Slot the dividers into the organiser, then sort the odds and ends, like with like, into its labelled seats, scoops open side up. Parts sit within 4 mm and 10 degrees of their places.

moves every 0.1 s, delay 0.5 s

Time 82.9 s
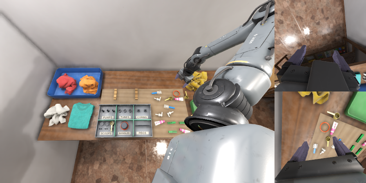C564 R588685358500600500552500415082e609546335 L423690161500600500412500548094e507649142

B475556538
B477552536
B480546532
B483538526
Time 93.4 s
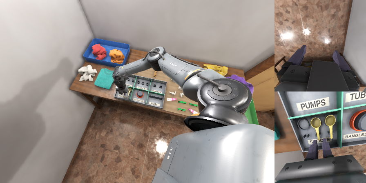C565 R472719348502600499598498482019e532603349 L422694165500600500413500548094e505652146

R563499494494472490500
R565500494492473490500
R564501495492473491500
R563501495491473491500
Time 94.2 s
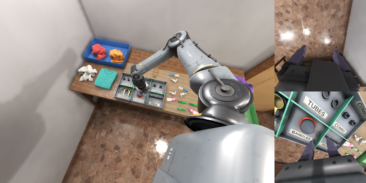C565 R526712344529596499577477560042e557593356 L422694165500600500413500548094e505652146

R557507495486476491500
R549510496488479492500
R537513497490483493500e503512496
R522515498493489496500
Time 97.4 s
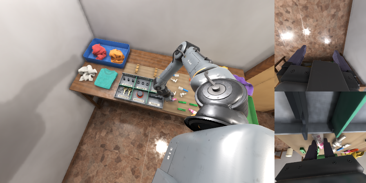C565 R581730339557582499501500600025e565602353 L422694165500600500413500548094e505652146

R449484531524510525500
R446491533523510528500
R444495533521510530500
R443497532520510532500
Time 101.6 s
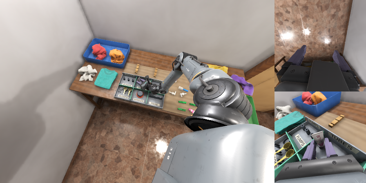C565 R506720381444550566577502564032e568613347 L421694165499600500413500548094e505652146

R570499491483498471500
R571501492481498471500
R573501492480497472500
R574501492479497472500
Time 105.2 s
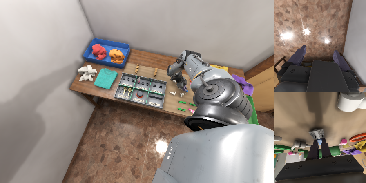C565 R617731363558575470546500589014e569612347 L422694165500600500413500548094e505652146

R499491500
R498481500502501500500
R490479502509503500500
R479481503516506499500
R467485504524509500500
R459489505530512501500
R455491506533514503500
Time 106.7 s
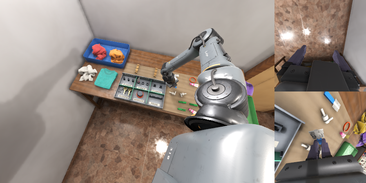C565 R582716368547585522576448539014e581589354 L422694165500600500413500548094e505652146

R459498505526512522500e483520497
R466502504522510521500e485519496
R473505503517507518500
R485509502510504511500
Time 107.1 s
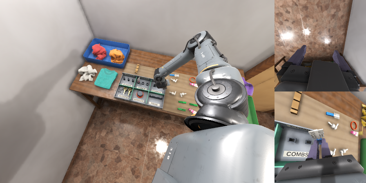C565 R560714370534580550592461500014e575594354 L422694165500600500413500548094e505652146

R494513501504501505500
R499509500
hold
R500500500
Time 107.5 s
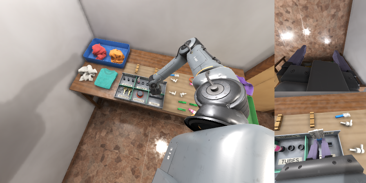C565 R545714372520568571597495477014e568602353 L422694165499600500413500548094e505652146

hold
hold
hold
R500500499500501499500
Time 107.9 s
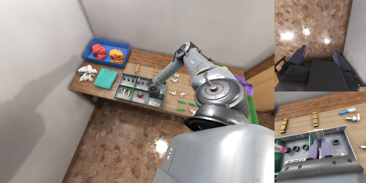C565 R543718372518566573597500476014e566604352 L422694165500600500413500548094e505652146

R500504499
R499507500
R500505501
hold
R500500500
hold
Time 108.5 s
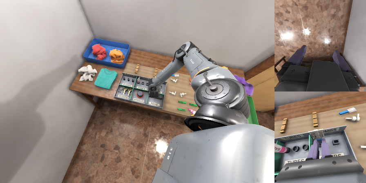C565 R543718372519566573597499475014e566606351 L422694165500600500413500548094e505652146

R500501500
R500506500
R500511500
R500510500
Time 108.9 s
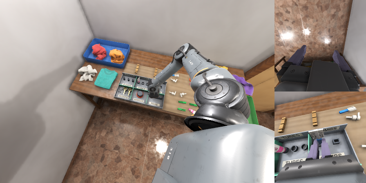C565 R543720372519566573597499475014e565606351 L422694165500600500413500548094e505652146

R500507500500500500510
hold
hold
hold
hold
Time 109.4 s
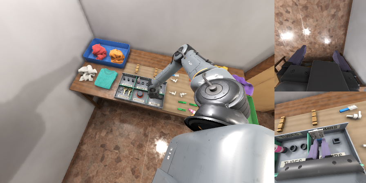C565 R543723372519566573597499475014e563608350 L422694165500600500413500548094e505652146

hold
hold
hold
hold
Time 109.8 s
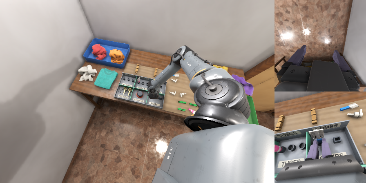C565 R543725372519566573597499475024e563609350 L422694165500600500413500548094e505652146

hold
hold
hold
hold
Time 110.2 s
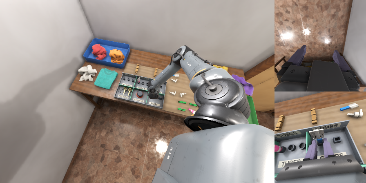C565 R543724372519566573597499475024e563609350 L422694165500600500413500548094e505652146

R498493491
R497485483
R499478479497499496500
R504473477494496492506
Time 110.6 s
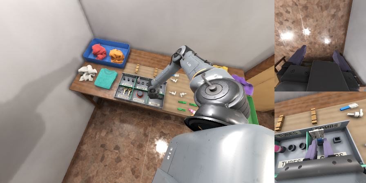C565 R543724372519566573597499475024e563609350 L422694165500600500413500548094e505652146

R516475473488492485500e511499499
R529482468482488478500
R537489466478486475500
R541494466475484475500
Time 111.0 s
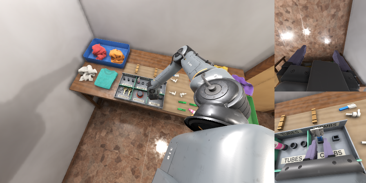C565 R542720367519566572597498475024e566609350 L422694164500600500413500548094e505652146

R544498466473483476500
R544500465472482478500
R543501465471481481500
R543502465470481483500
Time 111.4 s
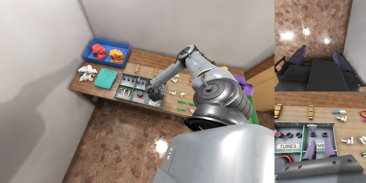C565 R550710354527575560595471493030e572606350 L422694165500600500413500548094e505652146

R542503466469482486500
R542505466467481488500
R538508469467481491500
R533512472467481493500
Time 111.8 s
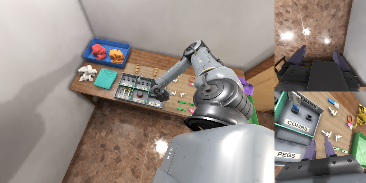C565 R569709339542583537576446535030e579600351 L422694165500600500413500548094e505652146

R525516479469483495500
R516519485473486498500
R508519492482491499500
R502516497492496500500
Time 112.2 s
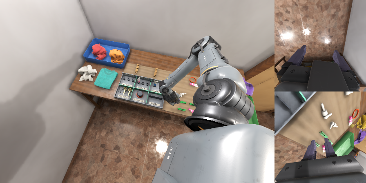C565 R588711324553584510549460577030e585595351 L422694165500600500413500548094e505652146

R499509500497498500500
hold
hold
hold
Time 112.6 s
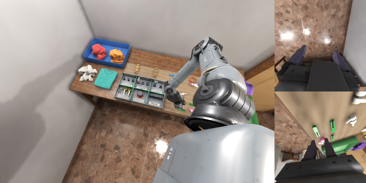C565 R598719315558580487527496596030e584599349 L422694165500600500413500548094e505652146

R500507499
R501514499
R501517499
R501516500
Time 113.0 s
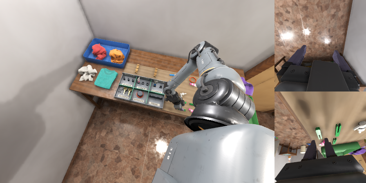C565 R598722315559580485524500597030e583601349 L422694165500600500413500548094e505652146

R500512500
R500508500
R500504500
hold
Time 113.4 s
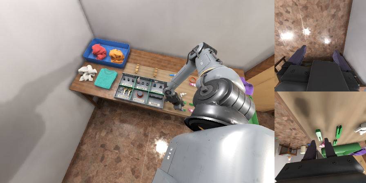C565 R598726315559580485524500597030e582605348 L422694164500600500413500548094e505652146

hold
R500500500500500500479
hold
hold
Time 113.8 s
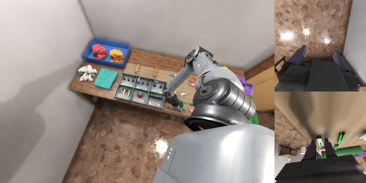C565 R598731315559580485524500597030e580608347 L422694165500600500413500548094e505652146

hold
hold
hold
R500500500500500500494
hold
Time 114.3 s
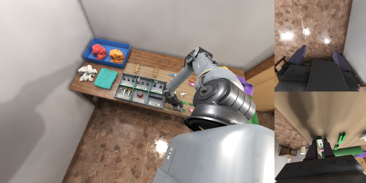C565 R598731315559580485524500597015e580608347 L422694165500600500413500548094e505652146

hold
R500490500500500501500
R498479501501500503500
R492472505503500511500
R482469508505501520500
R467470515507501528500
R452476521508500534500
R442481525509500536500
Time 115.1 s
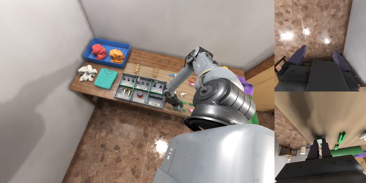C565 R598728315558580486524500597015e583604348 L422694164500600500413500548094e505652146

R439484527509500537500
R439486528509500537500
R440487528509500537500
R440489528510500537500
